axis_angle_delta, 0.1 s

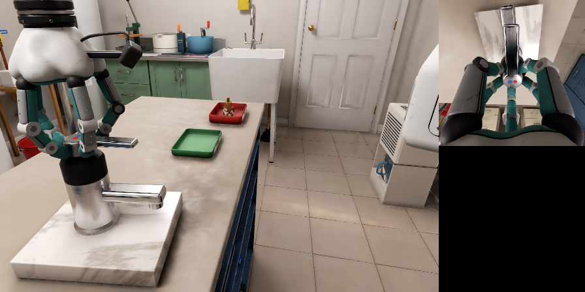R 529 341 172, -1 0 -100, 44 90 0, 35, tips 0 -26 145, 27 -7 145, 16 21 146, -15 19 146, -22 -7 146. Base. Camera 150 504 333, 56 -71 -43, -79 -61 -1

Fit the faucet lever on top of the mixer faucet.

position: 0.0 0.0 0.5; rotation: -0.59 0.76 -0.29 0.2; gripper: 5.6; thumb: 0.0 -1.3 0.0; index: 1.2 -0.6 0.0; middle: 0.7 1.1 0.0; ring: -0.8 1.2 0.0; little: -1.5 -0.5 0.0
